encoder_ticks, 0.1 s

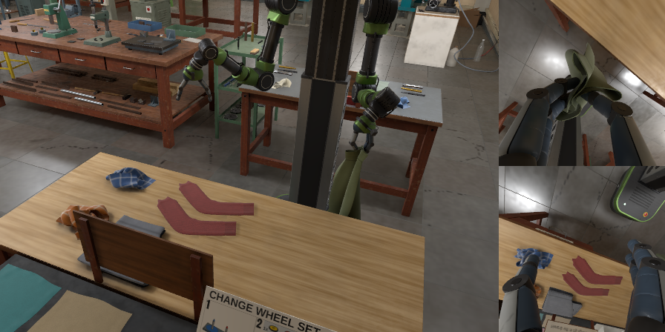R joints 35 8 120 -17 -92 -159, 426 -506 1143, 0 0 -100, -46 89 0, 126, tips 0 -75 146, 12 74 146, -12 74 147. L joints 20 -6 119 42 -97 110, 451 271 1052, 10 0 -100, 50 -86 5, 0, tips 0 3 143, 12 -11 146, -12 -10 148. Torso joints 807. Base. Camera 1917 335 1832, -80 -30 -53, -37 93 3
2452,2140,3418,1856,1007,237,126,0,-75,146,12,74,146,-12,74,147,2274,1985,3397,2522,950,3296,0,0,3,143,12,-11,146,-12,-10,148,807,0,0,2048

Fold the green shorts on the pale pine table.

2452,2140,3418,1856,1007,237,126,0,-75,146,12,74,146,-12,74,146,2274,1985,3398,2523,949,3297,0,0,-22,127,12,13,134,-12,16,134,807,0,0,2048
